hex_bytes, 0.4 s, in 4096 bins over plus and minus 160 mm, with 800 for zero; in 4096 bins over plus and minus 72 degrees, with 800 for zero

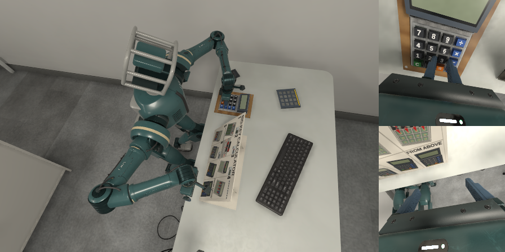R -101 948 183, 0 100 0, -26 0 -96, 110. L 105 1098 730, 0 100 0, -25 0 -97, 25. Base. Camera 1134, -11 88 46, 99 12 0

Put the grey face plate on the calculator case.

80080080080080080000096A7956797F67C656D623800800800
